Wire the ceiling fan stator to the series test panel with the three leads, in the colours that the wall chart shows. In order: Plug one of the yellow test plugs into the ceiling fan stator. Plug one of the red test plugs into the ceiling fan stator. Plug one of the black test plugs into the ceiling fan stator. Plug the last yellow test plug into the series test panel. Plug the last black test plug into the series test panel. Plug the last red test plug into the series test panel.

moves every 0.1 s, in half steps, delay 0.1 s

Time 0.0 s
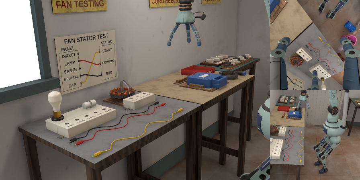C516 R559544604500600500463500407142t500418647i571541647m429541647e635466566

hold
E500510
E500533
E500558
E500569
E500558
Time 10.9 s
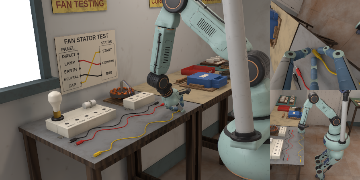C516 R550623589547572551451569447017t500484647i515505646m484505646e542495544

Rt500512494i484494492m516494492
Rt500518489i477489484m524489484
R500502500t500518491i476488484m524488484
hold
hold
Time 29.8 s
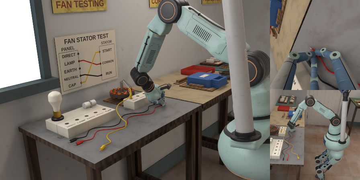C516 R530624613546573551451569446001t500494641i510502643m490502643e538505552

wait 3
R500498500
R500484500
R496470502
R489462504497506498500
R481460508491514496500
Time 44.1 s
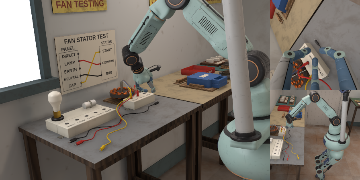C516 R515604607534576555464565433028t500478646i519511646m481511646e543491541

R514526495509482502500
R508516499504490501500
R503504500
hold
hold
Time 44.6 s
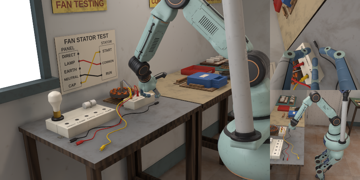C516 R517608606527572563471569433028t500478646i519511646m481511646e543491541

R507504518
R513508532500498500500
R517518540
R519526544500498500500
R515534539500496500500
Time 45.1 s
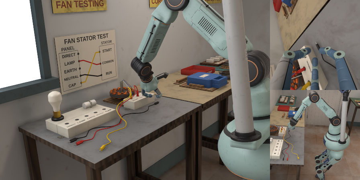C516 R521612615526573564472569433028t500478646i519511646m481511646e544494546

R513540532500496500500
R509538522
R503534512
R504528505
R502518501
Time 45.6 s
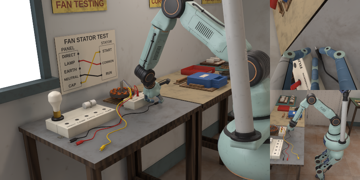C516 R523621620525573564473569433028t500478646i519511646m481511646e541501552

R505510496500508500500
R509502494500516500500
R510500493500520500500
R508500493500518500500
R498504496500510500500
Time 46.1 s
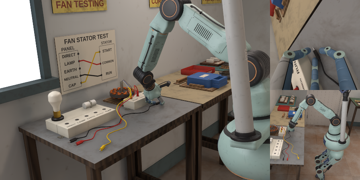C516 R525622619533573560465569437028t500478646i519511646m481511646e540503552

R493506500500504500500
R493504500
hold
Ri500503501m499502501
hold
Rt500506500i495500501m503500501
R497506500t500512500i489497500m509496501
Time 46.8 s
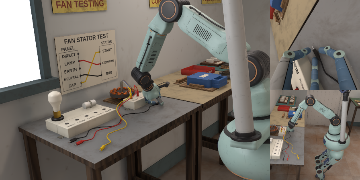C516 R524623618535572560464569437026t500478646i519509646m482509646e539504552

R494508501t500502499i496500499m502500499
Rt500508496i488495494m512495494
R499504502t500515492i480491488m520491488
R500504500t500520489i475488483m525487484
Rt500513493i477490485
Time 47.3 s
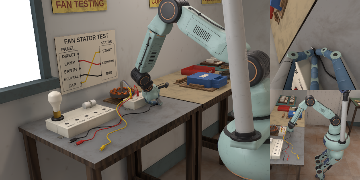C516 R524624619535572560464569437001t500494642i510502644m491502643e538505553

Rm521491486
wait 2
R500500500m522492485
R499486502
R499470502
R498462503497508498500
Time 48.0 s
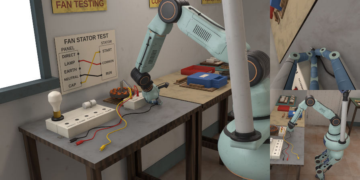C516 R523622619534573560464569437001t500494642i510502644m491502643e539503552

R495462504495516496500
R491466506492524494500
R491472508486530492500i477491484
R491478508482532494500
R492480507480530497500
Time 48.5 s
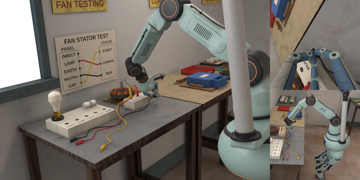C516 R522613620549575545454565440001t500494642i510502644m491502643e539505553

R493482510477528500500
R494486511476528502500m522492486
R493486512474526505500
R493486512474524508500
R493488512474522511500
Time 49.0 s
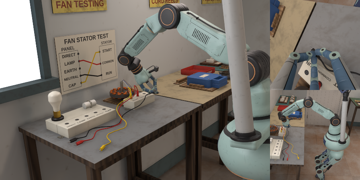C516 R520608621554583512437550440001t500495642i510502644m491502644e539513562

R493490512474520515500m522492485
R494490515474518518500
R494490515474516521500
R495492514475514524500
R495492514476512525500
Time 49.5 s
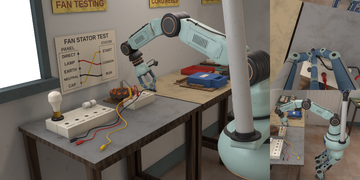C516 R517606624540590482421524443001t500495642i510502644m491502644e544522571

R495494514477512528500
R495496514478510529500
R495496514480508530500
R493496512483506532500
R493496512485506534500
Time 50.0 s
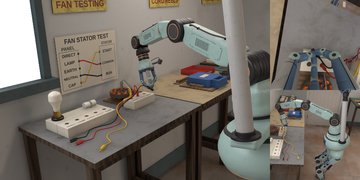C516 R515604627512591461414490450000t500495642i510502644m491502644e551528579

R495496514486504535500
R496498512489504534500
R496498512491504536500
R494500511492502537500
R494502511495500536500
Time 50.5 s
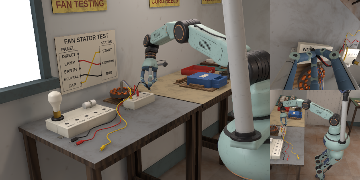C516 R512603630481585451421457455000t500495642i510502644m491502644e559529584

R496502512497500538500
R496502512497500538500
R496504509499500537500
R496504509502500534500
R498506506501500526500
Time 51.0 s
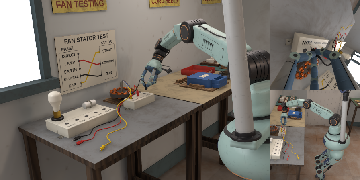C516 R510603633453573450441432456000t500495642i510502644m491502644e566529587

R499510504501500518500
R499508502
R500504500500500503500
R498502499500500503500
hold
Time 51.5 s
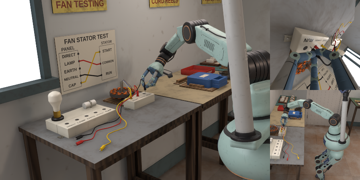C516 R509605634445567450450426455000t500495642i510502644m491502644e567530588

R500500500
hold
hold
R497502508504496501500
R495502514509492502500
R494504515507492500500
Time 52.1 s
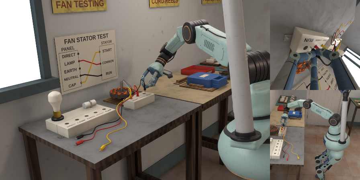C516 R509605635445568451452426452000t500495642i510502644m491502644e567532588

R495506514506494499500
R497508508
R499506502502500501500
R500508500
R500510500
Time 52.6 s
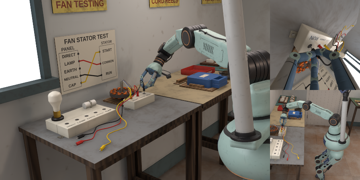C516 R508607637447569451454428448000t500495642i510502644m491502644e567536589

R500510500
R500510500
hold
R500504500
hold
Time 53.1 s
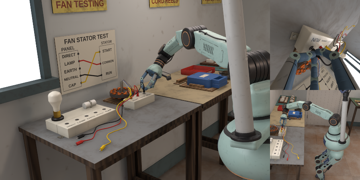C516 R508609637447569451454428448000t500495642i510502644m491502644e567537589

hold
R500504500t500513491i473489479m526490481
R500506500t500520485i466485469m533486471
R500508500i465484467m534485469
R499510502i466484468m533483469
R499514502
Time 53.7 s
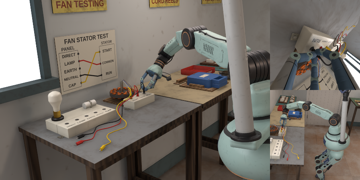C516 R508610637447569451454428448000t500497640i510502644m491503644e567538590

R500514500
R500512500
hold
hold
hold
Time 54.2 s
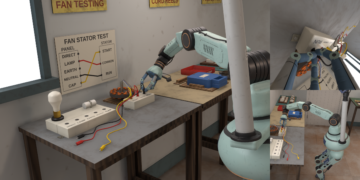C516 R508611637447569451454428448000t500497640i510502644m491503644e567539590

R498504499t500515489i468485472m531484473
R498502499t500503497i482493487m517492488
R500500500t500489504i500503499m499503500
R500498500t500484506i507508502m492507503
Rt500486505i508509503m491508503
R498496499501500498500i508508503m492508503
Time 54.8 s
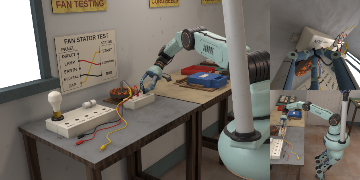C516 R508611637447569451454428448017t500484645i515508646m485508646e567538590

R498488499510500490500i504503501m497503501
R498482499519498482500t500497501i501500500m499500500
R497478498522498477500i499499500m501499500
R494478495525498474500m501499500
R494478495526498472500
